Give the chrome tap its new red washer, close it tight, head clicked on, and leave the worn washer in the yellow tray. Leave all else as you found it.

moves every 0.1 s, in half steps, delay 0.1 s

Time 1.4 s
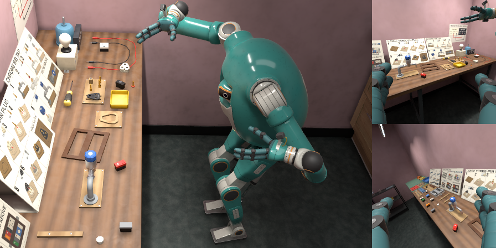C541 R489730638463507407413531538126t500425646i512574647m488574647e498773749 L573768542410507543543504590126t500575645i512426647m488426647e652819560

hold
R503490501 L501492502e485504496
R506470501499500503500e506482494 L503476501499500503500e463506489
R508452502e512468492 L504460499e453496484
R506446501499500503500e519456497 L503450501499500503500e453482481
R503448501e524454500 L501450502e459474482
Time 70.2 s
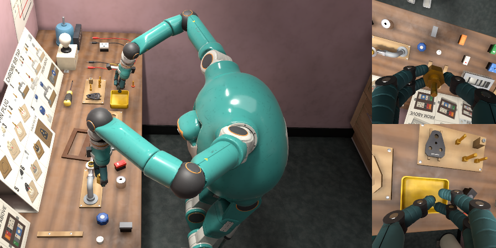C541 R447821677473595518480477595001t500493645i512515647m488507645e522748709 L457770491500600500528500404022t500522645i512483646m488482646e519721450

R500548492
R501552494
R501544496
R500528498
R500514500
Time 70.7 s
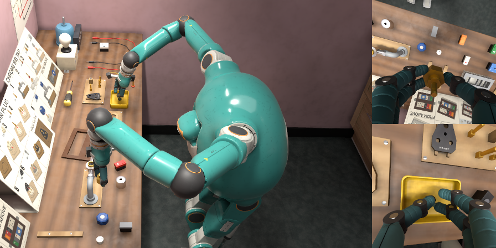C541 R447833676474595518480477595001t500493645i512515647m488507645e519755708 L457770491500600500528500404022t500522645i512483646m488482646e518721450

hold
hold
hold
Rt500500499m500498499
Rt500499500m500499500
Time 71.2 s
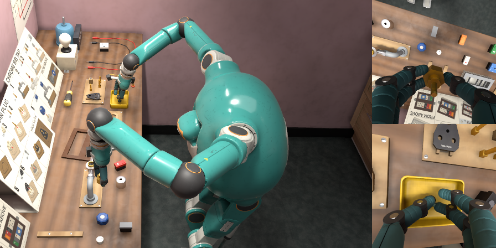C541 R447834676473595518480477595001t500493645i512515647m488507645e519756708 L457770491500600500528500404022t500522645i512483646m488482646e519721450

Rt500499500i500502500m500501500
Rt500498500i500503500m500502500
Rt500497500i500505500m500504500
Rt500491500i500505500m500506500
Ri500502500m500506500
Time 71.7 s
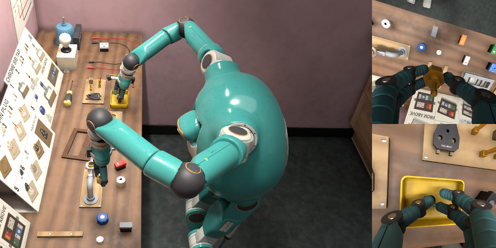C541 R447834676473595518480477595008t500489645i512518647m488511646e519756708 L457770491500600500528500404022t500522645i512483646m488482646e518721450

Ri500498500m500505501
Rt500498500
Ri500497500
R502492498
R505480497
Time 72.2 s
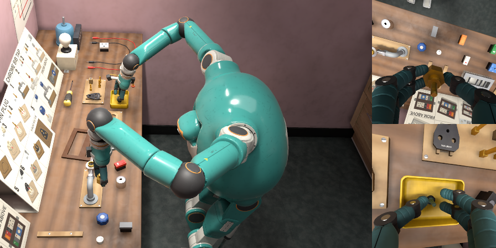C541 R447834676474595518480477595017t500482646i512517647m488516647e519755708 L457770491500600500528500404022t500522645i512483646m488482646e518721450

R509462498498502500500
R513446505
R515432515498504498500
R518424532498508498500
R522432552498512498500
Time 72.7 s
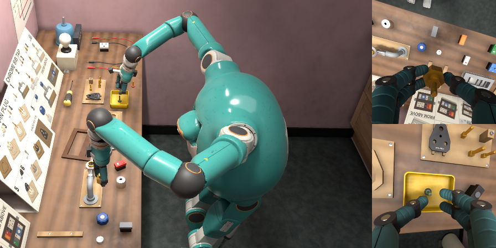C541 R450820678475595517482478596017t500482646i512517647m488516647e525743710 L457770491500600500528500404022t500522645i512483646m488482646e519721450

R529450569497518495500
R534474581495524493500
R537494587495526493500
R533520578497522493500
R527542565499516496500
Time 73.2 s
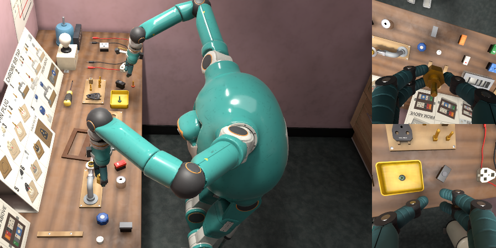C541 R458812698483597518500481598017t500482646i512517647m488516647e535728709 L457770491500600500528500404022t500522645i512483646m488482646e519721450

R521552547500510498500
R511542527500504498500
R505528513500502498500
hold
hold
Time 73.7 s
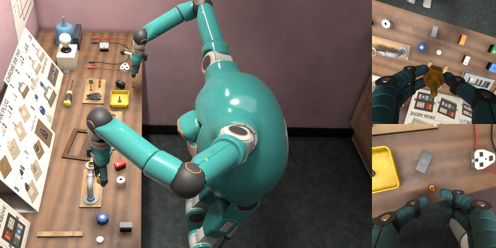C541 R462822707486597519506482598017t500482646i512517647m488516647e535730710 L457770491500600500528500404022t500522645i512483646m488482646e519721450

hold
R498510500t500503499i500498499m500498499
R494524501t500507498i500495499m500495499
R491538504t500503499i500498499m500498499
R488546508t500506498i500495499m500495499
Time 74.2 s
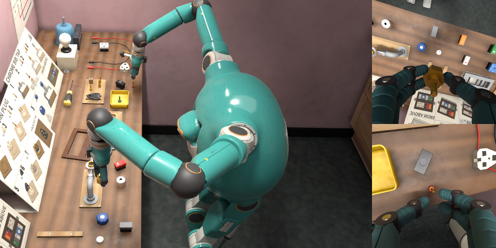C541 R461827707486597519506482598009t500487644i512514646m488513646e533734710 L457770491500600500528500404022t500522645i512483646m488482646e519721450

R491542506t500497501i500501501m500502501
R493530503
R495520503
R497518504
Ri500501500
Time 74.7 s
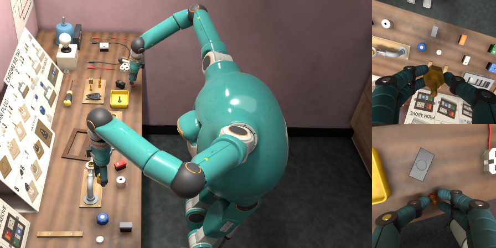C541 R459835708486597519506482598013t500484645i512514647m488515647e531741711 L457770491500600500528500404022t500522645i512483646m488482646e519721450

R500504502
hold
hold
Rt500506500m500494499
Rm500493498
Rt500507500
